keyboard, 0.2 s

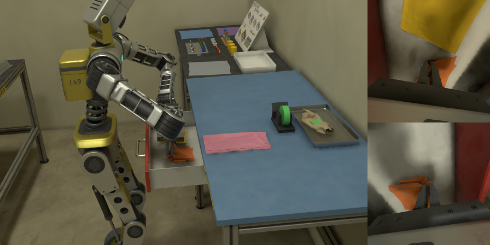R -114 905 1560, -12 99 12, -99 -11 -7, 7. L -102 919 1655, 11 99 -10, 99 -10 7, 6. Base. Camera 1713, -3 44 90, 100 6 0

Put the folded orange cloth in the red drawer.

R> a10 f8 s1 j1 L> a2 f2 z2
